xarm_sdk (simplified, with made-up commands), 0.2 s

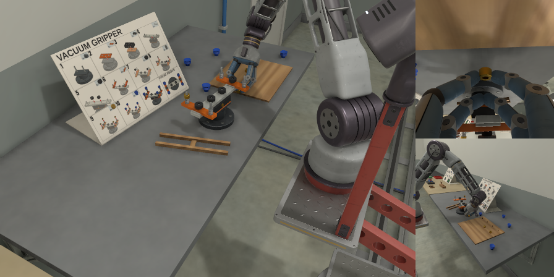R 697 -214 53, 0 64 -77, -100 1 0, 12, tips 19 -13 146, 18 16 146, -18 4 147, -18 -7 146. Base. Camera 270 809 750, 36 -67 -65, -88 -47 0
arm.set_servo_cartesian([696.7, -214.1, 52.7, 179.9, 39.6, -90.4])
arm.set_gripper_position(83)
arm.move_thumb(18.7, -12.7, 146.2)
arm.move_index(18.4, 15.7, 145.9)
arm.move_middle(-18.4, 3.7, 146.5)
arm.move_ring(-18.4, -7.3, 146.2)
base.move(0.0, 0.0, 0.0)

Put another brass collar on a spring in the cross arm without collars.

arm.set_servo_cartesian([695.8, -221.1, 61.7, 179.7, 40.0, -90.4])
arm.set_gripper_position(0)
arm.move_thumb(18.6, -4.7, 143.1)
arm.move_index(18.4, 3.0, 141.2)
arm.move_middle(-18.4, -9.9, 140.0)
arm.move_ring(-18.4, 5.5, 140.4)
base.move(0.0, -0.2, 0.0)
